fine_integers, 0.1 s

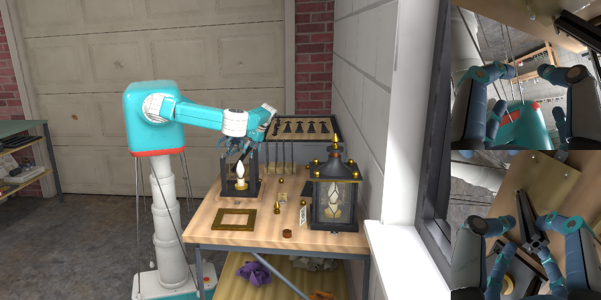R 411 -153 136, -38 33 -86, 67 -54 -51, 36, tips 0 -25 123, 24 0 121, 0 25 123, -24 0 123. L 333 -24 101, -62 -55 -56, 78 -49 -38, 58, tips 0 27 123, 25 0 122, 0 -44 123, -61 0 123. Base. Camera 60 -1722 645, 15 94 -30, 98 -17 -6
41128,-15348,13560,-23888,-11297,2906,3573,0,-2458,12283,2388,0,12148,0,2455,12304,-2432,0,12322,33329,-2392,10075,21999,15168,-14086,5759,0,2679,12330,2520,0,12249,0,-4420,12331,-6052,0,12256,0,0,0

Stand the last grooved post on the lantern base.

41022,-15438,13545,-23897,-11289,2940,3161,0,-2158,12283,2377,0,12276,0,2057,12304,-2034,0,12323,33309,-2390,10087,22028,15155,-14083,5849,0,2705,12327,2553,0,12260,0,-4508,12330,-6023,0,12253,-1,-3,-3
